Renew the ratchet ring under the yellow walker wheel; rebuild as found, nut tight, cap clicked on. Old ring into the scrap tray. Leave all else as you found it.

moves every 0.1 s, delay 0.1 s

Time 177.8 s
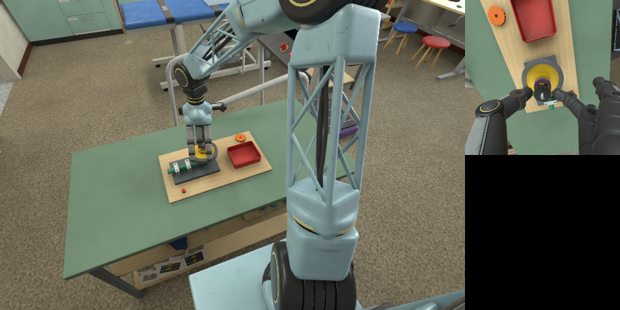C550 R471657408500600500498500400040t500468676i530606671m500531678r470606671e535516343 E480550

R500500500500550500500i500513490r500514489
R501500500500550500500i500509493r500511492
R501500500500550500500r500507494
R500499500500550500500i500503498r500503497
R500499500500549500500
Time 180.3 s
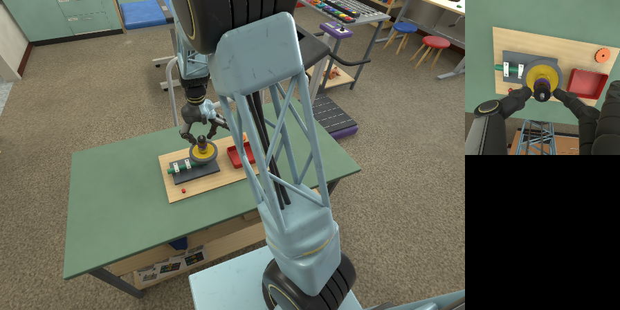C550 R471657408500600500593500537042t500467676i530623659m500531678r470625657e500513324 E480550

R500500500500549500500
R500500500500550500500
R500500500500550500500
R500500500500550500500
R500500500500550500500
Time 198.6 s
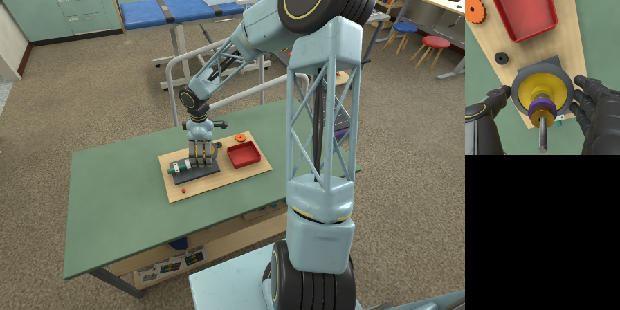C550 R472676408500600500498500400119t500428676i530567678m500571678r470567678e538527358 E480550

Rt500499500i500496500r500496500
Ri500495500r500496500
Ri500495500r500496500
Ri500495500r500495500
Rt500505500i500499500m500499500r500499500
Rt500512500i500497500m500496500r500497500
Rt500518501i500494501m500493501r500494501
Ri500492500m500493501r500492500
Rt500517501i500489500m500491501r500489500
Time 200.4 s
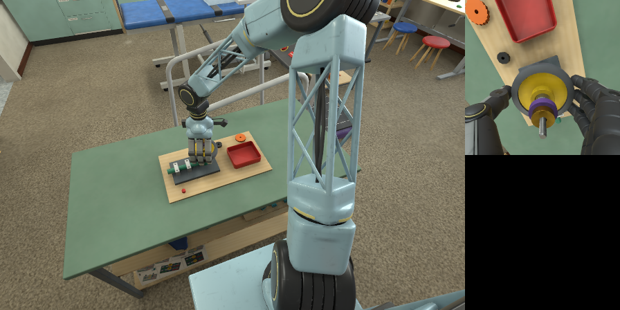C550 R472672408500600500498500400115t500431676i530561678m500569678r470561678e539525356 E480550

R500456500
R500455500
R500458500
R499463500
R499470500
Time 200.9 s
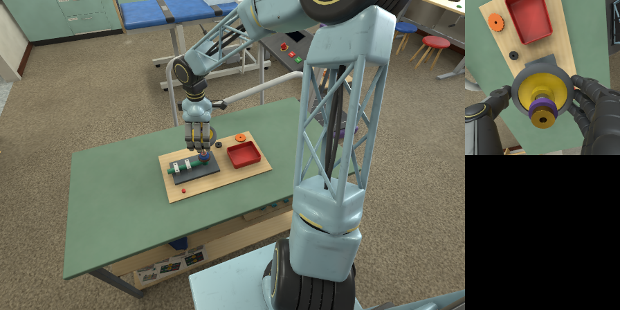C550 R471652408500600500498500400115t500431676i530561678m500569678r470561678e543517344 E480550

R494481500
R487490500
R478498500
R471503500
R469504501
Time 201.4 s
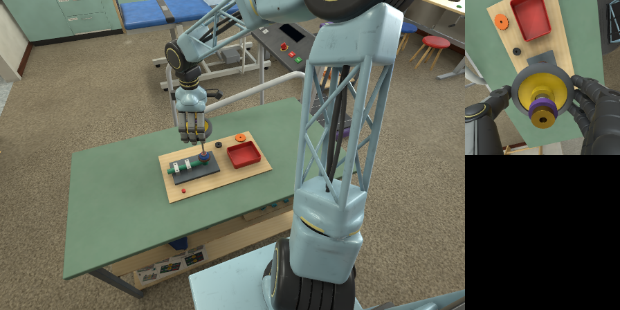C550 R467643408500600500498500400115t500431676i530561678m500569678r470561678e541515342 E480550

R471505500
R479503500
R487501500
R494500500
R497499500
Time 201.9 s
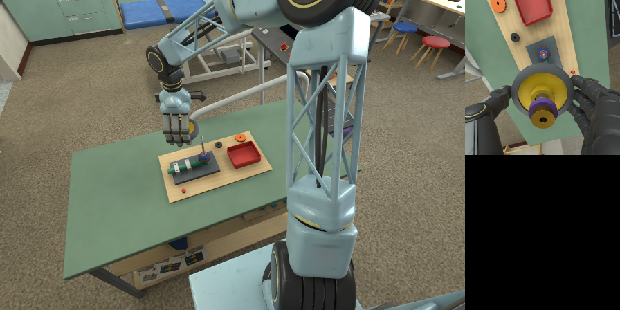C550 R455645408500600500498500400115t500431676i530561678m500569678r470561678e535519348 E480550

R498499500
hold
hold
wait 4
R496502498
R491505496
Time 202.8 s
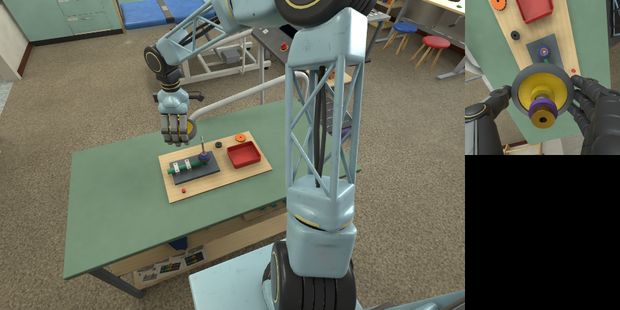C550 R453645408500600500498500400115t500431676i530561678m500569678r470561678e534519348 E480550

R484510493
R479514491
R473519489
R468522487
R464524485
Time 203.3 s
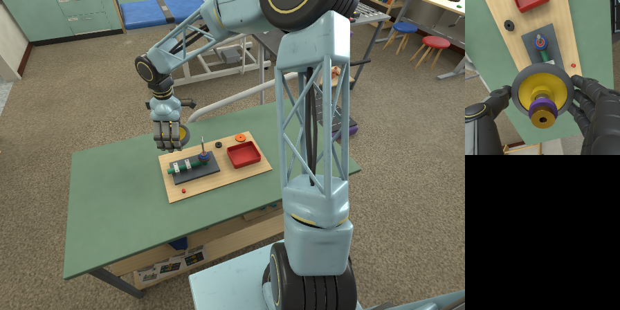C550 R445651405500600500498500400115t500431676i530561678m500569678r470561678e528523352 E480550

R464525484
R464524485
R464524486
R464524485
R465524485
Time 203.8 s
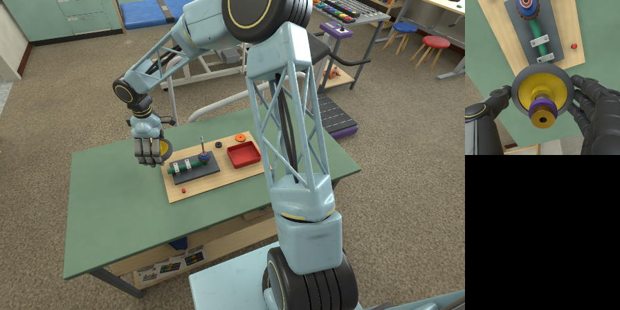C550 R427664398500600500498500400115t500431676i530561678m500569678r470561678e514530359 E480550

R464523485
R465524486
R465526486
R467527486
R473531488
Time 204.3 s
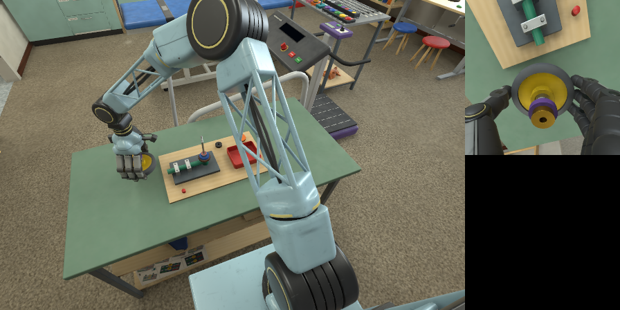C550 R409677390500600500498500400115t500431676i530561678m500569678r470561678e498540363 E480550

R479534491
R488533495
R495529498
R499520498
R500513500
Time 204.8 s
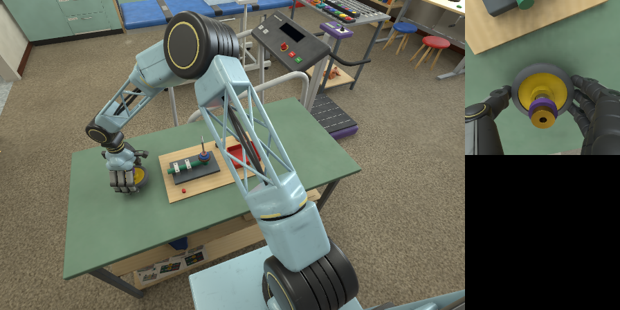C550 R399694386500600500498500400115t500431676i530561678m500569678r470561678e486551366 E480550

R500507500
R501504500
R501501500
R501501500500500500500
hold
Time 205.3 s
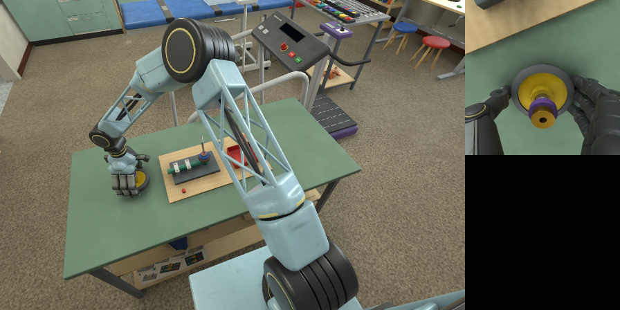C550 R399698386500600500498500400115t500431676i530561678m500569678r470561678e484554367 E480550

hold
R500501500t500515501i500496501m500494501r500496501
Rt500507503i500510501m500501502r500510501
Rt500491503i500538495m500512501r500533498
Rt500478500i500553486m500513501r500546489
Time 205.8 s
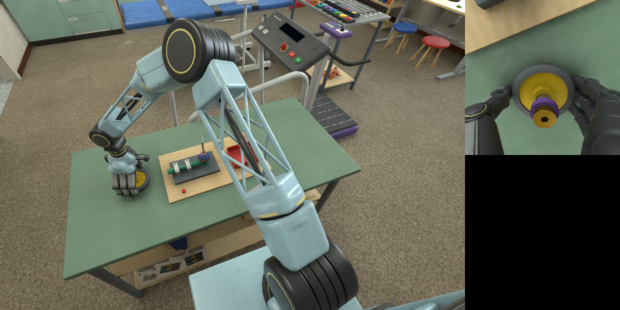C550 R399698387500600500498500400117t500432677i530567679m500573679r470567679e484554367 E480550

R500502499t500476498i500544482m500516499r500543484
Rt500484497i500521488m500507499r500530483
Ri500508494m500506499r500516488
Ri500506495m500504499
Rt500497499i500507494m500504499r500505496
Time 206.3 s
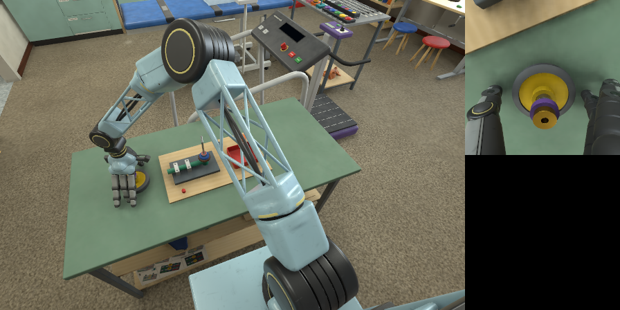C550 R399698386500600500498500400152t500408676i530616664m500590678r470620661e484554367 E480550

R500493500t500503500i500508493m500496500
R500483500t500507500i500507494m500491500
R501469500500501500500t500510500m500489500r500502498
R503457501500503500500t500510499m500490499
R510449503500509500500t500510499m500490499
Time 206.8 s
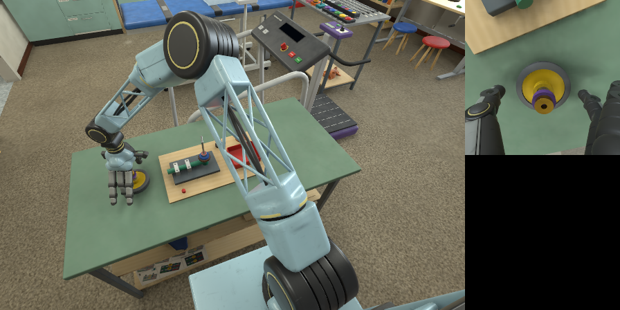C550 R399690386500600500497500400142t500416676i530624658m500581678r470624657e486550365 E480550

R521448506500517500500t500508500m500490500
R535454510499523500500t500507500m500490500
R545462514499525500500t500506500m500490500
R551469516499525500500t500507499m500489500
R552471516499525499500t500508499m500489500
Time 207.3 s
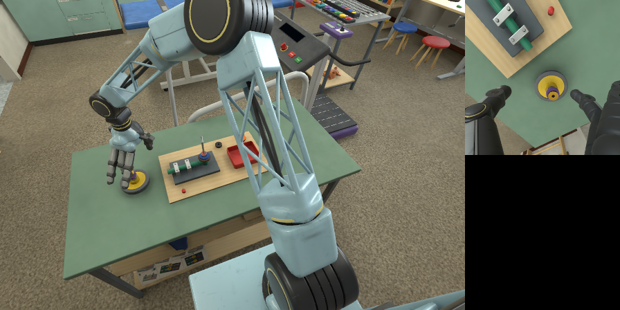C550 R414667391499600500464500407114t500427676i530625657m500565678r470625657e500533356 E480550

R552471516499525499500t500508500m500489500
R553471516500525499500t500508500m500489500
R553471516500525500500t500509500m500488500
R553471516499525500500t500509500m500488500
R553472517499525499500t500509500m500488500
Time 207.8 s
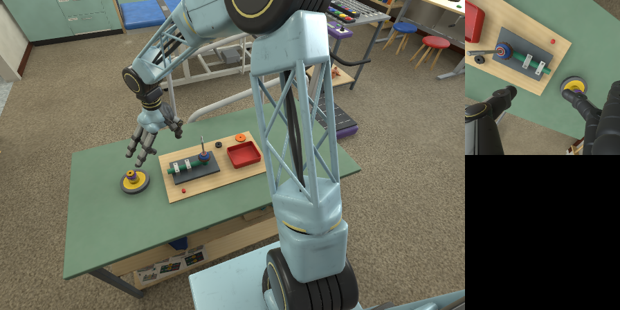C550 R441653399499600500428500431085t500439676i530625657m500547678r470625657e517519344 E480550

R554474517499525499500t500509500m500489500
R551483515500523499500t500509500m500489500
R547497514500521499500t500510500m500495500
R536517511500520499500t500511500m500495500
R525537508499521499500t500512500
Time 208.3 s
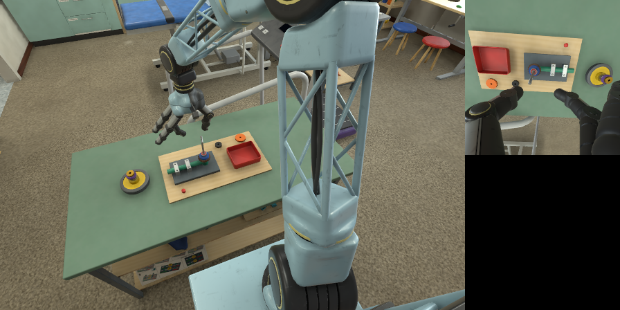C550 R466645406500600500406500466058t500452676i530625657m500533678r470625657e527511333 E480550

R514550504500520500500t500512500
R506553502500516500500t500504500
R501544500500510500500t500505499i500498501m500490498r500497502
R500530499t500502500i500500499m500499500r500500499
R500517499501501500500t500505500i500501499r500501499
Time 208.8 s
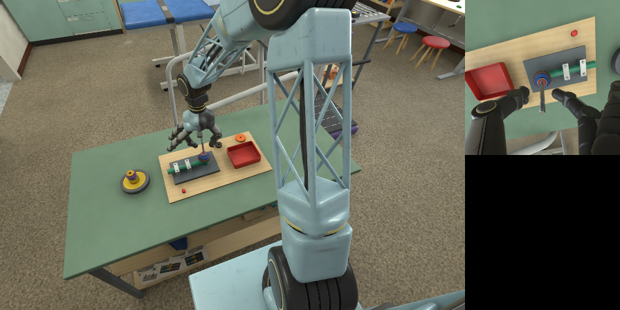C550 R472668408500600499400500493040t500463676i530623658m500526677r470623658e524517343 E480550

R500507499t500501500m500502501
R499502500t500506499i500497503m500491498r500498502
R500501501t500503500i500500501m500502500r500500501
Rt500502500
Rm500506501r500501499
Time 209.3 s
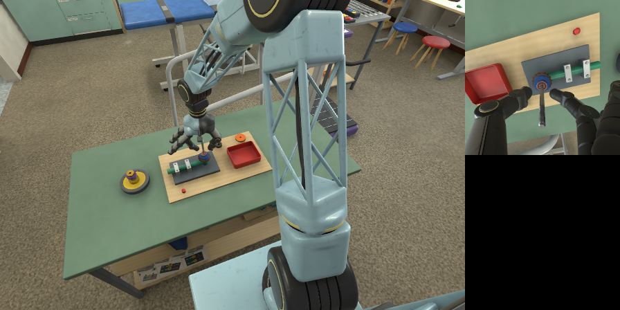C550 R471671408500600500400500493035t500468675i530624657m500526677r470624657e523519346 E480550

hold
Ri500501499
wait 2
R500507500i500502498
R500514501e499508511
R500518501
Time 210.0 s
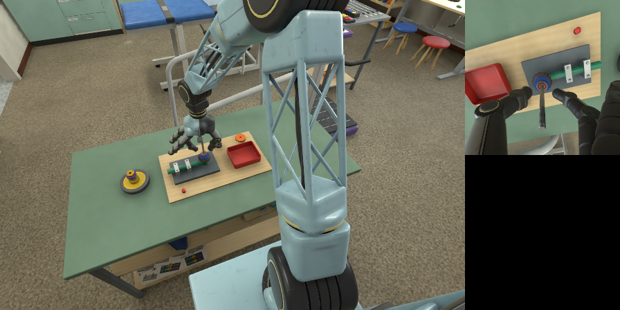C550 R471672408500600500400500493039t500468676i530623658m500530678r470624657e523519346 E480550

R500517501
R500512499
R500508499
R500504500
R500502500
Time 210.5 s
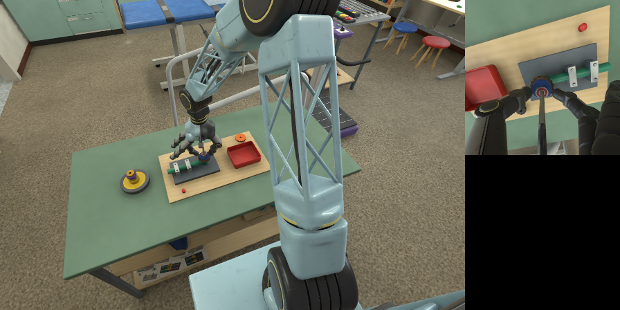C550 R471679408500600500400500493039t500468676i530623659m500530678r470624657e521523351 E480550

hold
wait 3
Rt500501500i500502498m500499500
Rt500504500m500496500
hold
Rt500504500m500496500
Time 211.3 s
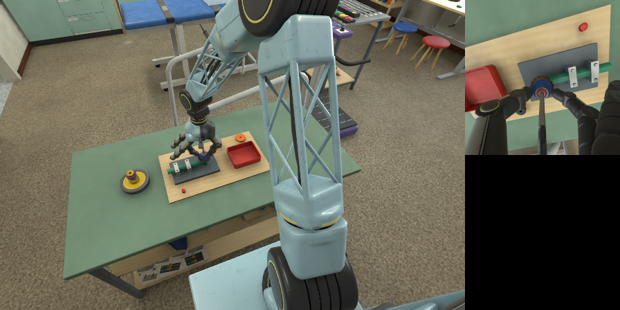C550 R471679408500600500400500493035t500470675i530622659m500528678r470624657e521523351 E480550

Rt500504500m500496500
Rt500504500m500496500
Rt500504500m500496500
Rt500501500m500498500
Rt500504499i500501499m500492498r500497503
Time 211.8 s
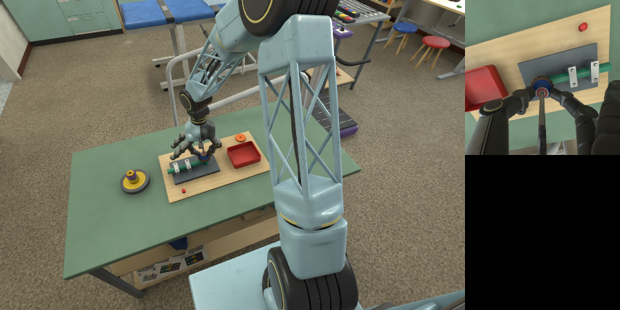C550 R471679408500600500400500493025t500475676i530622659m500523678r470624657e521523351 E480550

Rt500505498i500498502m500491497r500494505
Rt500506498i500495504m500490497r500493506
R501499500t500507498i500494505m500491497r500492506
R500495500t500507498i500495504m500490497r500492506
R500487500t500508498i500496503m500489496r500492506
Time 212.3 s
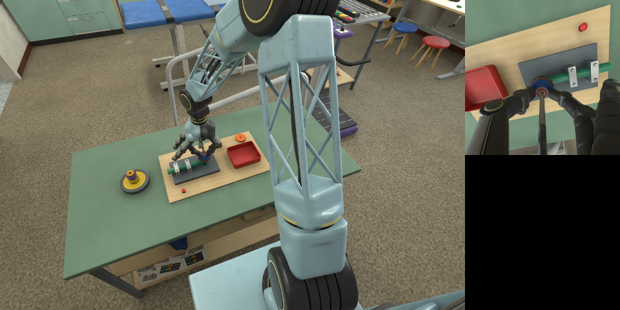C550 R471679408500600500400500493021t500476675i530615665m500520677r470616664e521523351 E480550

R500477500t500508498i500496503m500487496r500492505
R500464500i500496503r500492505
R500454500i500496502r500492505
R500448500i500497502r500492505
R500448500i500498501r500492504
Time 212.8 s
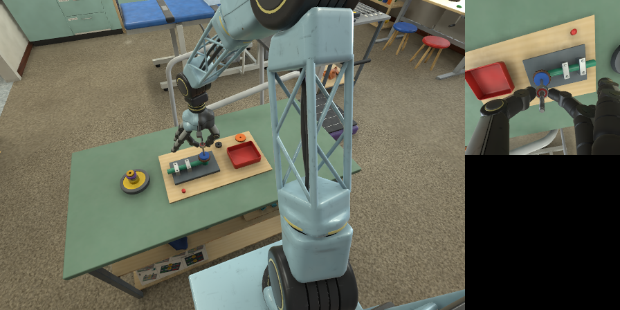C550 R471663408500600500400500493020t500476675i530608670m500520677r470604672e525517343 E480550

R500454500t500509497i500495503r500495502
R500462501i500496502r500497501
R502479504i500496502m500487495r500497501
R504496509i500496502
R507516515i500496502
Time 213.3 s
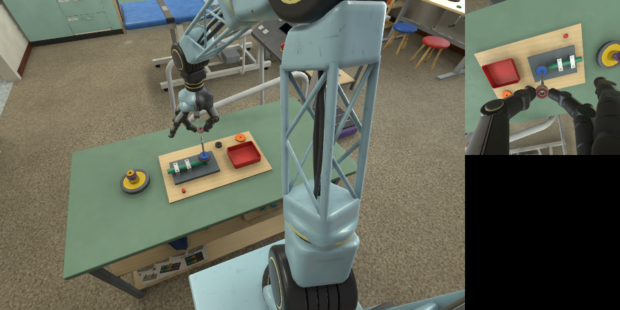C550 R472645409500600500400500493020t500477675i530603673m500520678r470596676e528510332 E480550

R509529520
R511538524i500496502
R512541527
R512543528
R512544528
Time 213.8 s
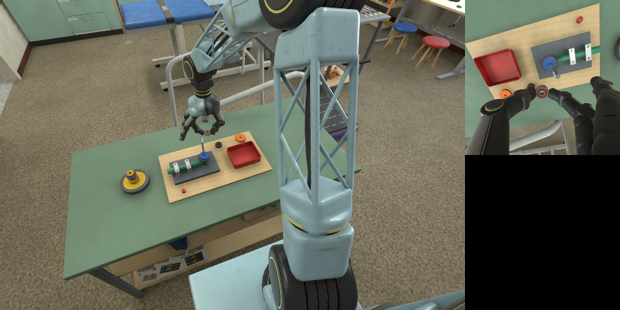C550 R477661420500600499400500493020t500477675i530598675m500520677r470595676e528518345 E480550

R512543528
R512543527
R512541527i500498500
R511538525
R508528519i500498501
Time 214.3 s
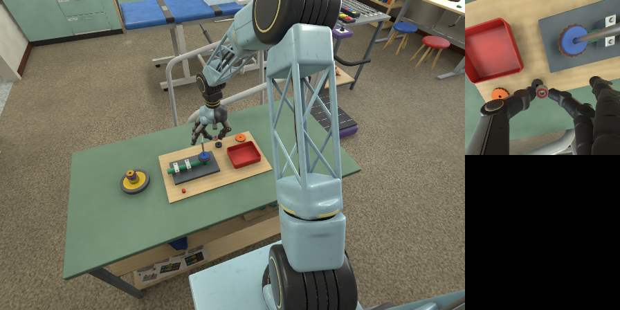C550 R482682434500600499400500493020t500477675i530596676m500520677r470595676e528532363 E480550

R506519512
R503509506
R502504502
hold
R500500500
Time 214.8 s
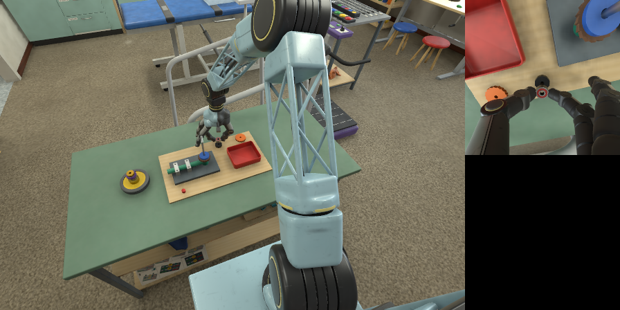C550 R485690439500600500400500493020t500477675i530595677m500520677r470595676e528539370 E480550

hold
hold
hold
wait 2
R500501497500500499500
R500502495
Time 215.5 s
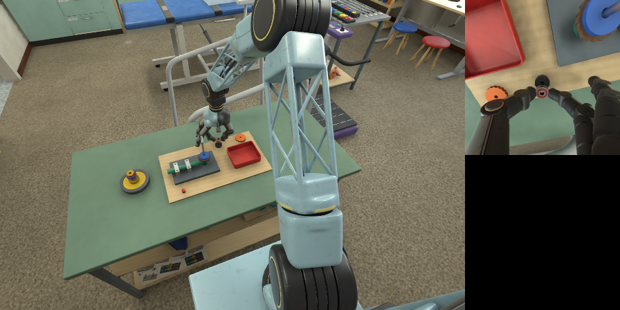C550 R485690439500600500400500493020t500477675i530595677m500520677r470595676e528539370 E480550

R500503494
R501503494
R501503496
R500504498
R500504499
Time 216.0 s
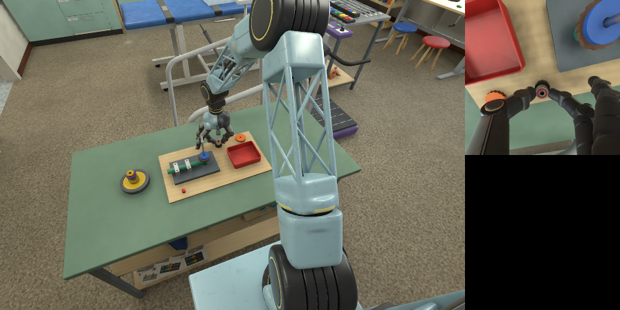C550 R485691436500600500400500493020t500477675i530595677m500520677r470595676e527538369 E480550

R500504499
R500502500
hold
hold
hold
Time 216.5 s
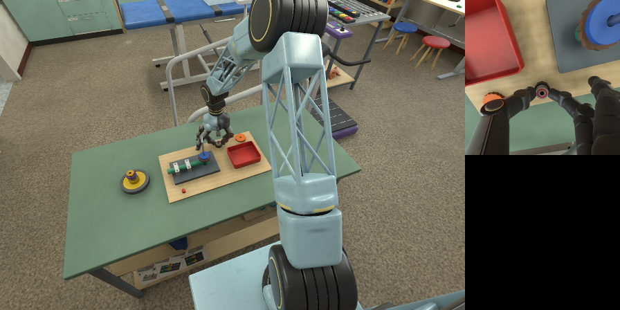C550 R485693436500600500400500493020t500477675i530595677m500520677r470595676e526539370 E480550

Rt500504499m500493498
Rt500501500m500499500
R500499500t500499500m500501500
hold
Rt500499500m500500499
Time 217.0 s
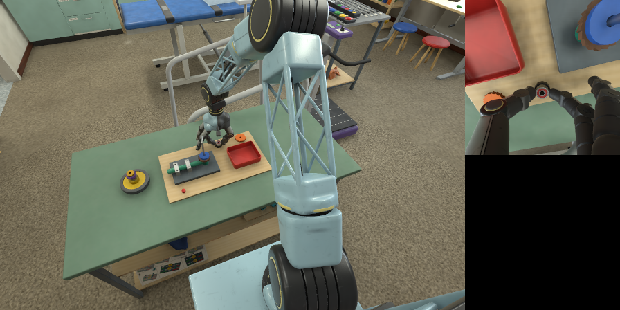C550 R485693436500600500400500493023t500475676i530595677m500522678r470595676e526539370 E480550

Rt500499500m500501500
R500499500t500495500i500502499m500505500r500502499
R500496500t500490500i500515491m500510500r500514492
R500486500t500488500i500518489m500512500r500517491
R500476499499500500500t500490500i500519488m500510500r500516490
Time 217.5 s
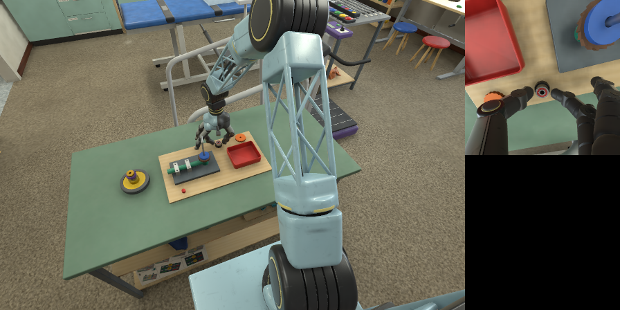C550 R485692436500600500400500493037t500469676i530603672m500528678r470603672e526539369 E480550

R496469493494499500500i500516489r500513491
R492470485488497500500i500512491r500512491
R485477473481496500500t500499500r500510493
R479485461477496499500
R475490454475496498500r500502498
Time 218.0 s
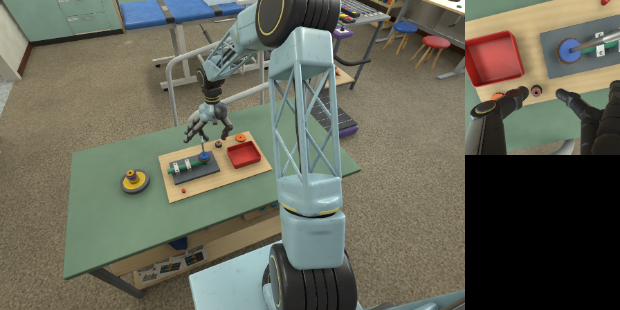C550 R481678428501598482401499489052t500461676i530623658m500536678r470623658e529535367 E480550

R476491454477497498500i500501499
R481493464483498499500r500501499
R487496475490499499500
R493498486
R497500493498500500500
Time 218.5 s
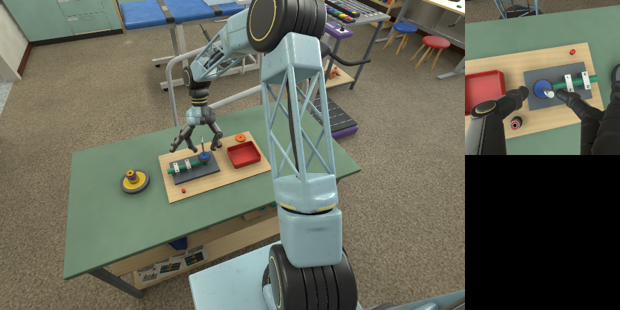C550 R471674410505590456401498486052t500461676i530624657m500536678r470625657e526540371 E480550

hold
R500500499499500500500
hold
hold
R500500500
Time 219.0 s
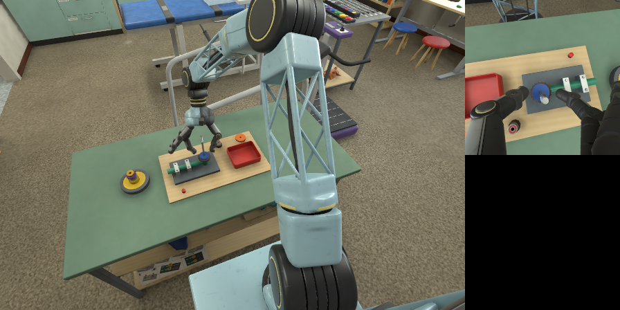C550 R471674409505589455401498486052t500461676i530624657m500536678r470625657e526540371 E480550

hold
R500500500
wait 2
R501507500
R501514499
R501518499
R500516500
R500512500
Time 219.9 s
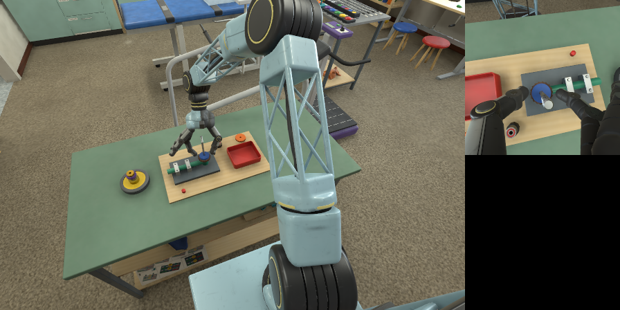C550 R471679408505589455401498486052t500461676i530624657m500536678r470625657e525542373 E480550

R500508500
R500504499
hold
R500501500
hold
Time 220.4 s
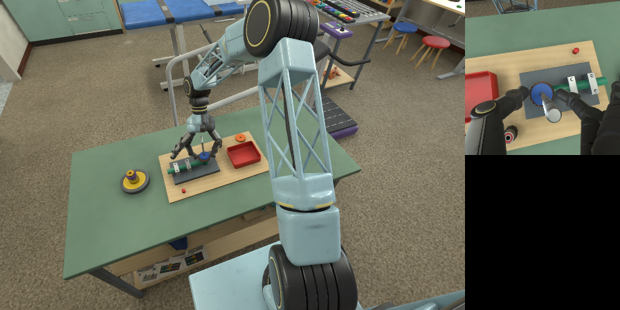C550 R471682408505589455401498486052t500461676i530624657m500536678r470625657e525544375 E480550

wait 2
Rt500503500m500497500
Rt500505500m500496500
Rt500505500m500496500
Rt500505500m500496500
Rt500502499r500499501
Rt500505499i500495505m500490498r500494505
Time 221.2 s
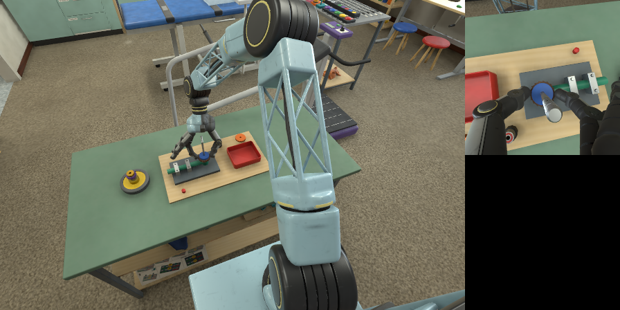C550 R471683409505589455401498486046t500465676i530624657m500534678r470625657e525545375 E480550

Rt500509498i500493506m500485496r500493506
Rt500508498i500493506m500487497r500492506
R500499500t500505499i500492506m500493499r500492506
R500497500t500505499i500493505r500492506
R500491500m500495499r500493505
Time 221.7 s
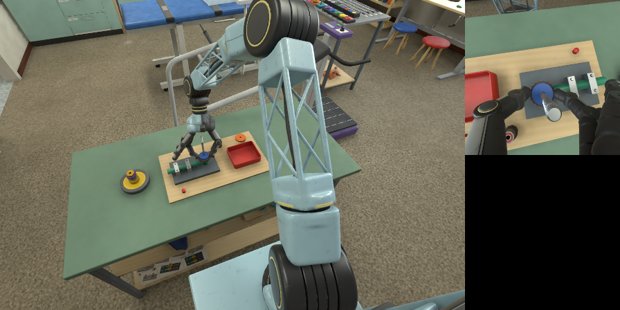C550 R471682409505589455401498486042t500466676i530617664m500530677r470616664e525544375 E480550

R500481499t500506499i500496502m500495499
R500468500t500505499i500497502m500494498
R500455500t500506499i500495503m500493498r500497502
R500446500t500506499i500495503m500493499r500495503
R501443500t500498501i500516488m500504502r500516488
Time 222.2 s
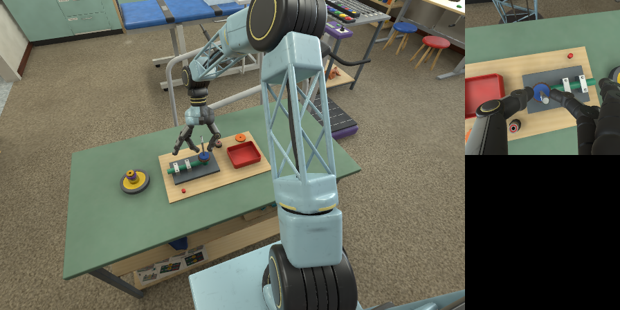C550 R471670408504589455401498486027t500472675i530609669m500522676r470609669e526538369 E480550

R501459500t500500502m500503503
R500482500t500502501i500514489m500500502
hold
Rt500505500m500495500
R500500500500500500500t500498500m500503500
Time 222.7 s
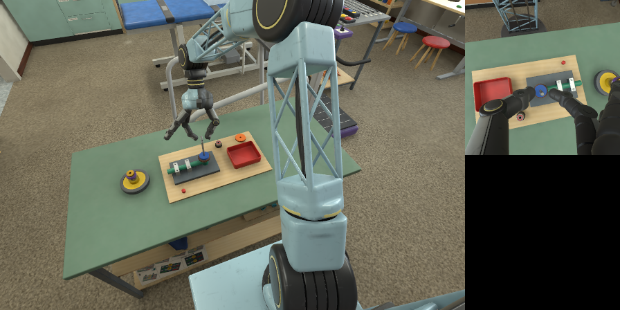C550 R471654408505589455401498486024t500475676i530624657m500522678r470624658e528531362 E480550

R500509500t500494500m500507500
R500521500t500490500m500511500
R500535500t500489500m500512500
R500542500t500490500m500510500
R500538500t500493500
